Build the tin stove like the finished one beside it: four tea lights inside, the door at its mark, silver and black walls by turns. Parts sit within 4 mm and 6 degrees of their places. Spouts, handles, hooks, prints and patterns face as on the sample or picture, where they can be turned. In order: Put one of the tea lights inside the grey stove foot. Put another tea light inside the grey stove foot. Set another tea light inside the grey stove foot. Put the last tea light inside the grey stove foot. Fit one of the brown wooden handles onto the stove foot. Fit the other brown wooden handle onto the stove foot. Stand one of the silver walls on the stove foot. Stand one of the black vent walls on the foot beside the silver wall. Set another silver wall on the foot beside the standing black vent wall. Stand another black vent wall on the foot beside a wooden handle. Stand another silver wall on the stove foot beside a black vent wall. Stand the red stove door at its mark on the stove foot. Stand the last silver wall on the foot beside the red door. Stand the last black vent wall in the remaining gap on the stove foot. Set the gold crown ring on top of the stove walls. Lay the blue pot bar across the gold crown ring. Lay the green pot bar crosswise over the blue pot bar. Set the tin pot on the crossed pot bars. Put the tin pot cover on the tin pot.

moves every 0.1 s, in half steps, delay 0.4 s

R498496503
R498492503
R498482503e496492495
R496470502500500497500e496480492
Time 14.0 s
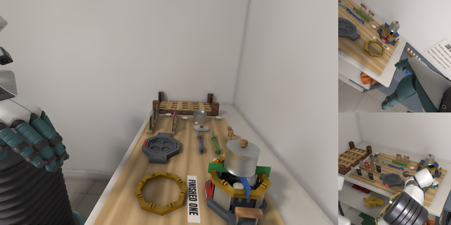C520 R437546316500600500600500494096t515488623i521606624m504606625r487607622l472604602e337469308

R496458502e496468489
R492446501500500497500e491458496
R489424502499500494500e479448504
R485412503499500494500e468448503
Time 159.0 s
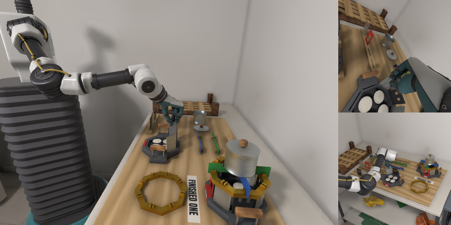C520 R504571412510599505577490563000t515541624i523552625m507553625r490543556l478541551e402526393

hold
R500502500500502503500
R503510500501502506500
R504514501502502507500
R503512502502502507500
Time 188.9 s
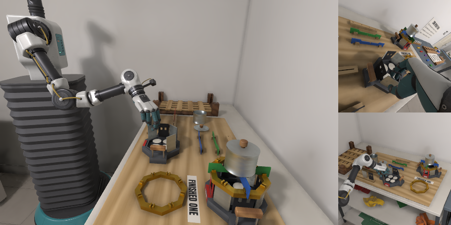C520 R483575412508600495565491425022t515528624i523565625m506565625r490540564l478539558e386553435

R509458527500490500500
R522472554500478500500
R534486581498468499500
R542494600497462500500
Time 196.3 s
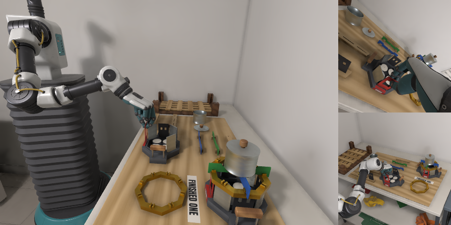C520 R478570403510599494599489489000t515540624i523551625m506553624r490542556l478542551e371543401

hold
R502504501
R502510501
R500508500
hold
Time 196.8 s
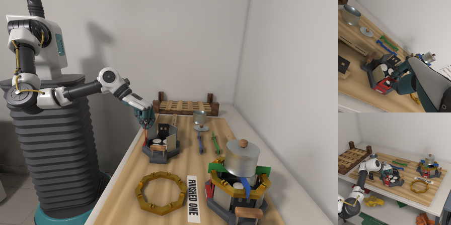C520 R478570403511599494598488487000t515540624i523551625m506553624r490542556l478542551e370543402

hold
hold
R498502499503500500500
R498508499506500499500
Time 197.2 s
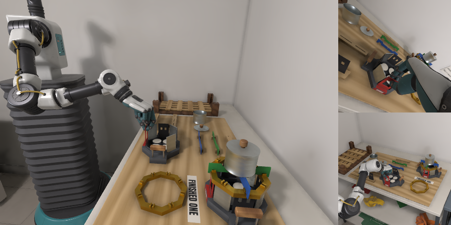C520 R478572403511599493598488487000t515540624i523551625m506553624r490542556l478542551e370544402

R498514496508500499500
R498512496507500498500
R498506496
hold
hold
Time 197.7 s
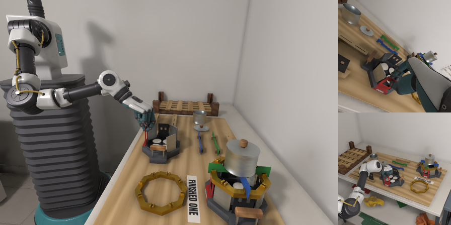C520 R478573403512599495598488487000t515540624i523551625m506553624r490542556l478542551e370543402

Rt502513495i498492497m500495498
Rt501505498i499497499m500498499
Rt500499500i500501500m500501500
Rt500497500i500503500m500503500
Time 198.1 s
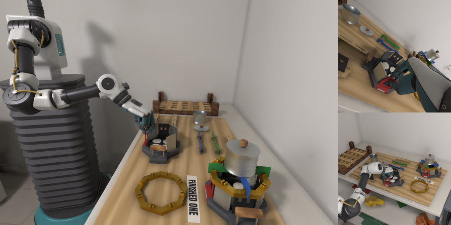C520 R478575402513599498598487486000t515540624i523551625m506553624r490542556l478542551e368543400

Rt500495500i500506500m500505500
Rt500489500i500514500m500511500r500500503l501498504
Rt500492501i500511500r500499504l500499503
Rr500498507l501498506
Rr500500504l500499503
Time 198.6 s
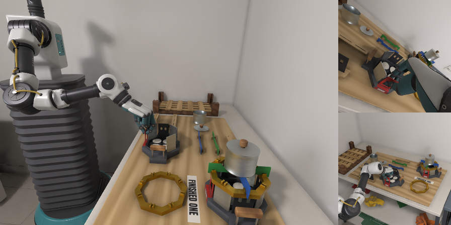C520 R478575402513599498598487486001t515538624i524553625m506554625r490542556l478542551e368543400

Rm501501501r500500504l500500503
Rr500500502l500500502
Rr500500502
Rr500500502
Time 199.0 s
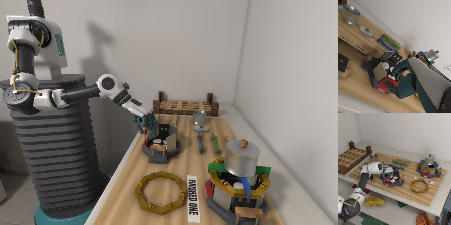C520 R478575402513599498598487486022t515528625i523565625m506565625r490541562l478540556e368543400

Rl501500501
R499494502r500499501l501500501
R498478503
R500458507
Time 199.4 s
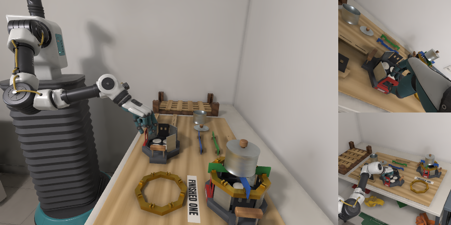C520 R478575402513599498598487486022t515528625i523565625m507566626r490541564l478539558e368543400

R501452526
R501460548502498501500
R501478581
R503488605500498503500
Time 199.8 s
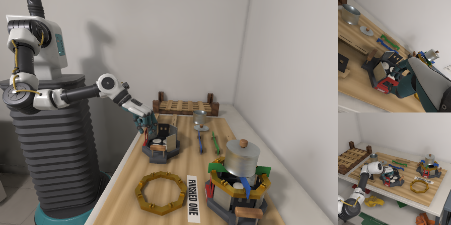C520 R478574402513599498598487486022t515528625i523565625m507566626r490540566l479539559e369542400

R503496618499496502500
R504496621499496502500
R502498620499496502500
R502498617
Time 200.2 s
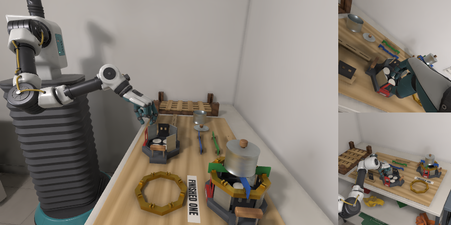C520 R478567412512599499598488487022t515528625i523565625m507566626r490540566l479539559e373548409

R502498612500496503500
R502500602
R500514576
R499530547
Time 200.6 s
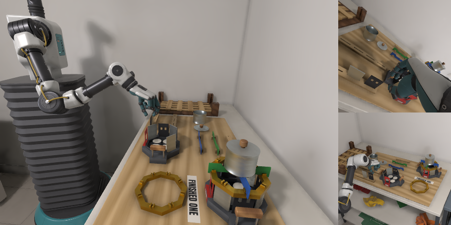C520 R479567435511599499599489489022t515528625i523565625m507566626r490540566l479539559e379557436

R497542520
R497542508
R497526500
hold
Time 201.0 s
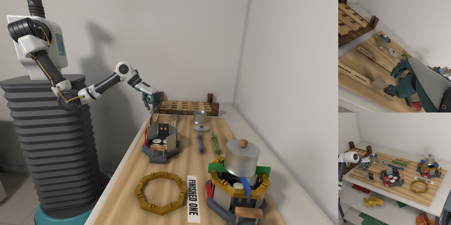C520 R480568452510600499599490491022t515528625i523565625m507566626r490540566l479539559e380558452

hold
hold
hold
hold
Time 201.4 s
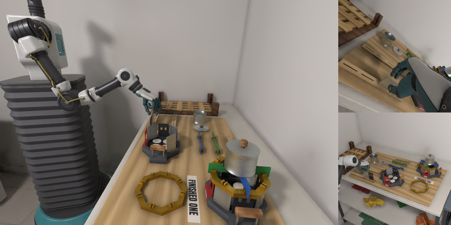C520 R480576454510600499599490491022t515528625i523565625m507566626r490540566l479539559e377560454

R497498500
hold
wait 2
R498496503t500506500i500495500m500494500
R496496505
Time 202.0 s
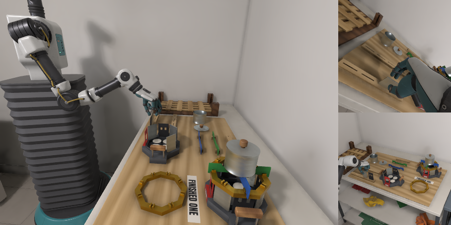C520 R480576454510600499599490491022t515528625i523565625m507566626r490540566l479539559e377560454

Rt500506500i500495500m500494500
Rt500506500i500495500m500494500
Rt500505500i500495500m500494500
Rt500506500i500495500m500494500
Rt500506500i500494500m500494500
Rt500503500i500494500m500498500
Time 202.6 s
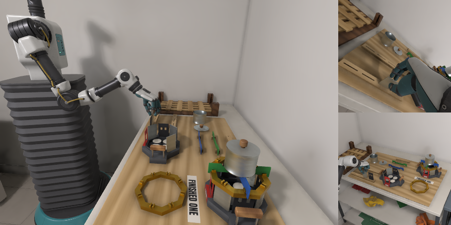C520 R480576455510600499599490491011t515534625i523561625m507560626r490540566l479539559e377560454

Rt501506498i500498499m499496498
R496498502t502515494i499496497m499493496r500500498l500500498
Rt502522491i498493496m499490494r500500497
Rt502521491i498492496r500500497l501500497
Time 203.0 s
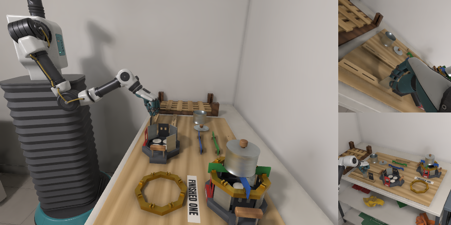C520 R480576455510600499599490491000t515539625i524555626m507554626r490540566l479539559e377560454

R499492502t502521491i497491496m498489494r500500497
R499486502r500500497l501501498
R499480502t502520492r500500497l500500498
R499472502r500500497l500500498
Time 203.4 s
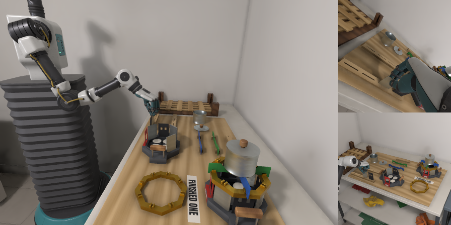C520 R479576455510600499599490491000t515541624i524554625m507553626r490540564l479539557e377560454

R499454502
R499432502r500501497l500501498
R498406496
R498394489500498500500
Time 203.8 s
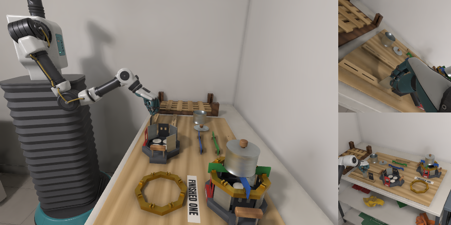C520 R479575455510600499599490491000t514542624i523554625m505553626r490540561l479540555e377560454

R499406469499492502500m501489494r500501499l500501499
R498432450497482500500
R500460427497472500500
R500478414498464499500r499501499l500501499
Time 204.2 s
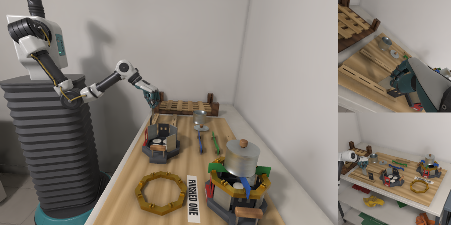C520 R479563455510600499599490491000t514542624i522554625m504553626r490541558l479540552e382557455

R499492402498460499500
R499494396498460499500
R498496393498460499500
R500496392498460499500
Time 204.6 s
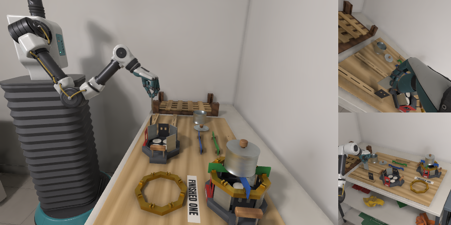C520 R480549446510599499599490501000t515542624i522554625m507553626r490542557l478541552e388553441

R500496392498460499500
R501496390498460499500
R501496393498460499500
R501502403498462499500
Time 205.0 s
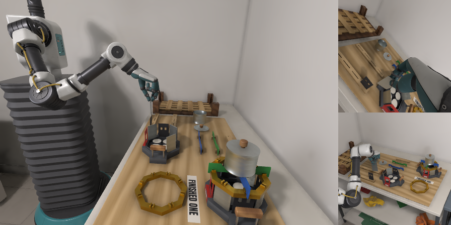C520 R480549425510599500595490528000t515542624i522554625m507553626r490542556l478542551e383540406

R501522423498470499500
R500546444498480499500
R499570472
R497580490
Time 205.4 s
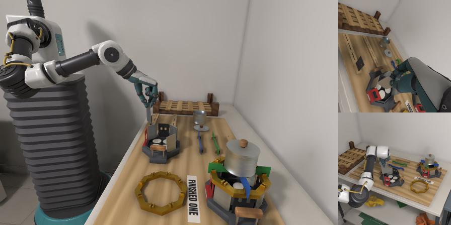C520 R480549404510599501584491553000t515542624i522554625m507553626r490542556l478542551e378522388

R497574500t501520491i499492497r500501500
R498552503
R498526503
hold
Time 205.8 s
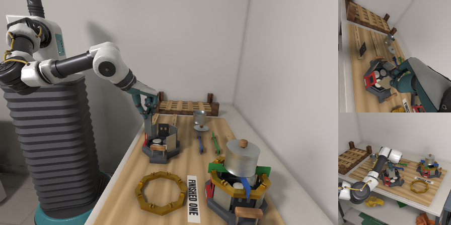C520 R481557392511599502575491565000t515542624i522554625m507553626r490542556l478542551e381520388

hold
hold
R499496502
hold
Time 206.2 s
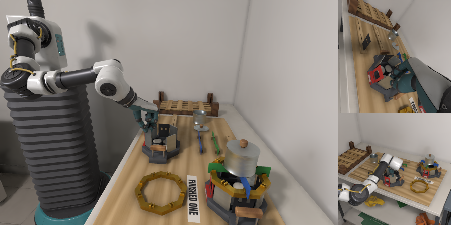C520 R481569392511599502576491565000t515542624i523554625m507553626r490543556l478542551e381525392

R499498502500496500500
R499502502498492499500
R499502502498492499500
R499500502
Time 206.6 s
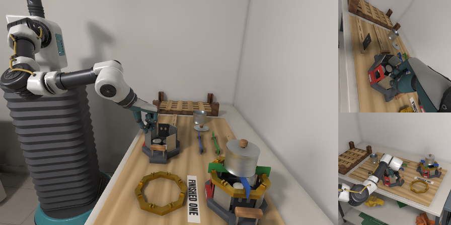C520 R481569391511599502576491565000t515542624i523554625m507553626r490543556l478542551e381526392

hold
hold
hold
R496502502
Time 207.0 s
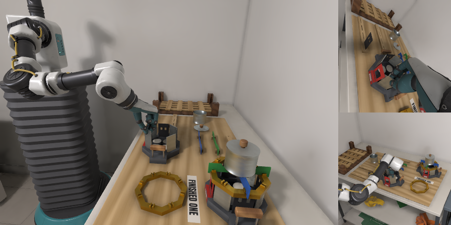C520 R481570391511599502573491568000t515542624i523554625m507553626r490543556l478542551e382526393

R494508501
R494508501
hold
hold
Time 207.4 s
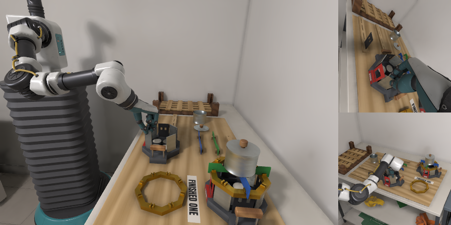C520 R481570391511599502573491568000t515542624i523554625m507553626r490543556l478542551e383526393

hold
R500502500500500503500
R504508498504500505500
R506512499504500508500
